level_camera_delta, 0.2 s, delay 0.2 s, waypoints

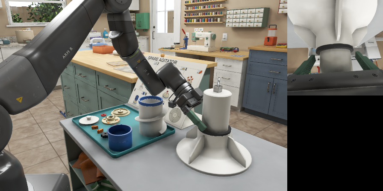R 221 317 677, 58 60 -55, 68 0 73, 110. Base. Camera 437, -1 31 95, 100 2 0

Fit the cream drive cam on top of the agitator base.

R461419537500500500500 B500500500
